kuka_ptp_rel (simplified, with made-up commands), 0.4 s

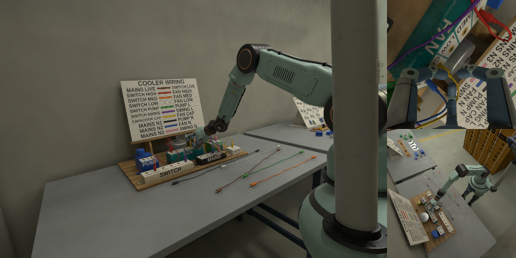R joints 6 53 88 137 31 -153, 747 1 910, 82 26 -51, 49 16 86, 22, tips 0 -16 131, 17 10 132, -18 12 132. Torso joints 299. Base. Camera -175 567 1227, 82 -53 -22, -55 -83 -6

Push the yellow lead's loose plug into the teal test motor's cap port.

PTP_REL {A1 1.20, A2 -6.09, A3 7.69, A4 -0.11, A5 1.54, A6 -1.04}
GRIP(28.3)
SET_thumb({thumb_x 0.0, thumb_y -1.3, thumb_z 0.7})
SET_index({index_x -0.5, index_y -0.2, index_z 1.0})
SET_middle({middle_x 1.7, middle_y -2.4, middle_z 1.1})
